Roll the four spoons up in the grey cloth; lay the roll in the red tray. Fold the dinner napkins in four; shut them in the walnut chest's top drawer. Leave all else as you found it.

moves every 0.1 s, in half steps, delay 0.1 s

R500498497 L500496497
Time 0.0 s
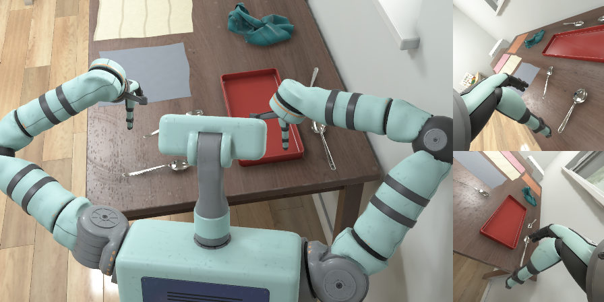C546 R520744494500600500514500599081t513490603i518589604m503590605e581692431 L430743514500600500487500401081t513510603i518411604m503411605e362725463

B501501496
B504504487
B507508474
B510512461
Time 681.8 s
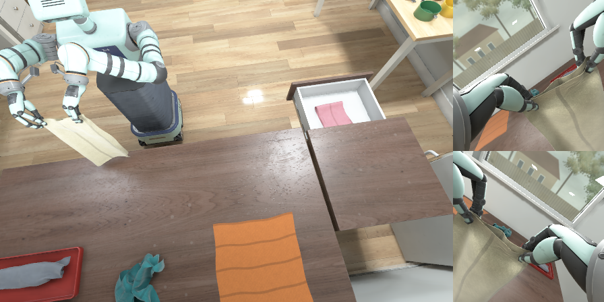C567 R334653344530591471513466407000t512531606i522539604m504542606e254650404 L365653348479591464488534593000t512468606i516455606m503458607e417672416

B499515501
B499519501
B499523501
B498527501
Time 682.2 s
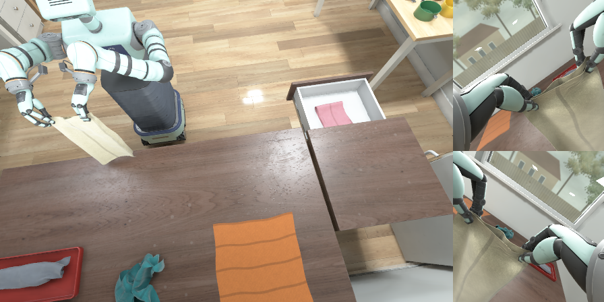C567 R342653345530591471513466407000t512531606i522539604m504542606e260650405 L373653349479591464488534593000t512468606i516455606m503458607e424672417

R503496503 B498530501
B498533501
B498537501
B498540501
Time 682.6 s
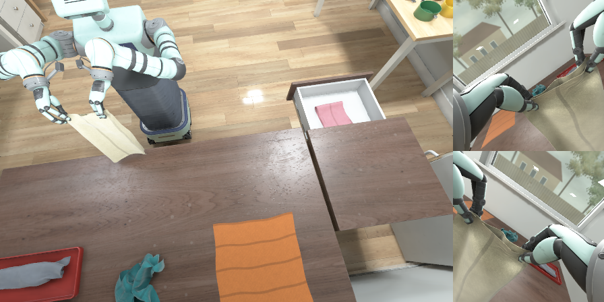C567 R356653348530591471513466407000t512531606i522539604m504542606e273650408 L387653352479591464487534593000t512468606i516455606m503458607e437672420

B498544502
B497547502
B497550502
B497552502
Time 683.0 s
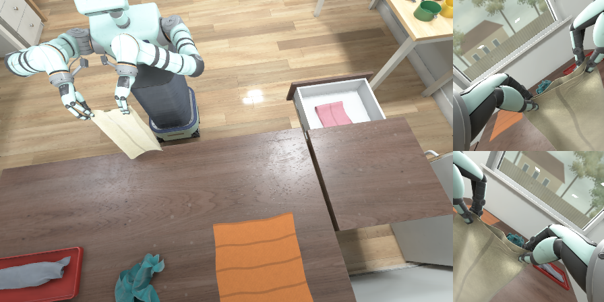C567 R377653352530591471514466407000t512531606i522539604m504542606e293650411 L407653356479591464487534593000t512468606i516455606m503458607e456672424

B497555502
B497558502
B497560502
B496562502
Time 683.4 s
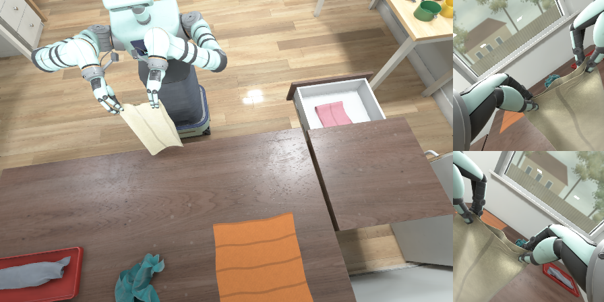C567 R402653357530591471514466407000t512531606i522539604m504542606e317650415 L433653362480591463486534593000t512468606i516455606m503458607e480672430

B496565502
B496567502
B496568502
B496570503
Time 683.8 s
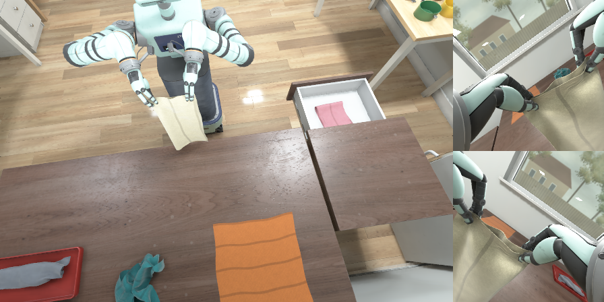C567 R432653364531591471515466407000t512531606i522539604m504542606e346650421 L462653368480591463486534593000t512468606i516455606m503458607e509672436

B496571503
B496571502
B496572502
B496573503
